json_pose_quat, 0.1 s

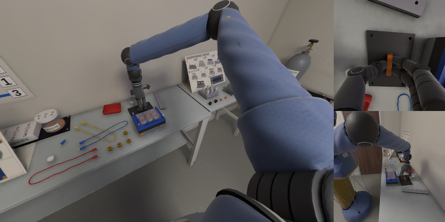R 823 -132 33, 0 0 -100, -99 -12 0, 9, tips 0 -16 176, 15 15 178, -15 15 178. Base. Camera 135 -38 591, 69 -29 -66, -39 -92 0
{"arm": {"position": [0.823, -0.132, 0.033], "rotation": [0.002, 0.749, -0.662, 0.001], "gripper": 0.009, "thumb": [0.000, -0.016, 0.176], "index": [0.015, 0.015, 0.178], "middle": [-0.015, 0.015, 0.178]}, "base": [0.000, 0.000, 0.000]}

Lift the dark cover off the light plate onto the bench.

{"arm": {"position": [0.823, -0.132, 0.031], "gripper": 0.000, "thumb": [0.000, -0.002, 0.170], "index": [0.015, 0.005, 0.174], "middle": [-0.015, 0.004, 0.174]}}
